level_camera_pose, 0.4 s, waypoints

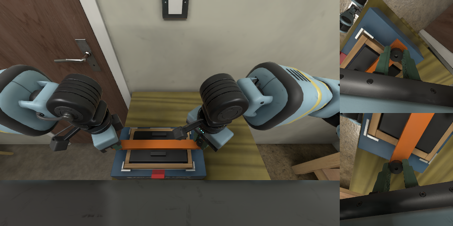R 98 385 160, 0 100 0, -61 0 79, 24. L -173 385 159, 0 100 0, -51 0 86, 23. Base. Head 0 54. Camera 514, 0 81 58, 100 0 0
R525596290500600500439500579024 L457596290500600500449500586023 B500500500 E500500

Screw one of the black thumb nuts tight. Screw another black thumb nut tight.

R524597290500600500439500579039 L457596290500600500449500586038 B499500500
